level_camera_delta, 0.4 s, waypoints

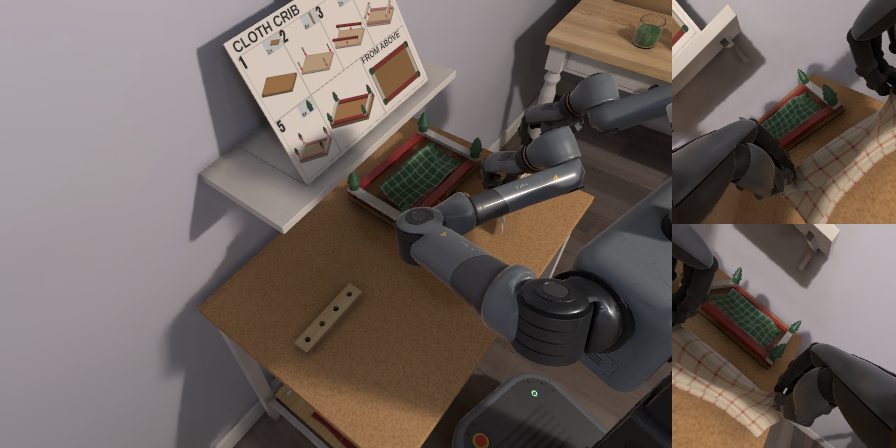R 428 919 985, 0 100 0, -77 0 64, 0, tips 17 40 122, 24 56 124, 6 54 123, -14 42 57. L 311 920 843, -2 100 -1, 77 0 -64, 0, tips 17 -43 122, 24 -53 124, 6 -54 124, -14 -42 57. Base. Camera 1058, -7 77 63, 100 9 0

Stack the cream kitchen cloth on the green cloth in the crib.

R455460488503504503501t501508497i500494498m500498499r500500500 L450460494503505504500t501493497i500504498m500504498r500501500 B500500500
